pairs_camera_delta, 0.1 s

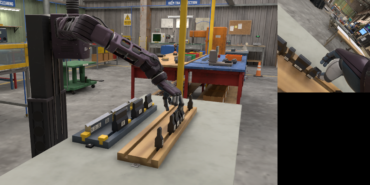R 132 65 1021, -2 97 22, 92 10 -37, 25, tips 13 21 104, 20 58 106, 6 58 106, -8 33 55, -18 33 50. Base. Camera 404, 2 -98 -22

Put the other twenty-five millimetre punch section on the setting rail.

position x=-1 y=+3 z=+0 rotation rx=-0.1 ry=+0.1 rz=-0.1 grip=+1 thumb thumb_x=+0 thumb_y=-1 thumb_z=+0 index index_x=+0 index_y=+0 index_z=+0 middle middle_x=+0 middle_y=+0 middle_z=+0 ring ring_x=+0 ring_y=+0 ring_z=+0 little little_x=+0 little_y=+0 little_z=+0 | base forward=+0 left=+0 turn_left=+0.0
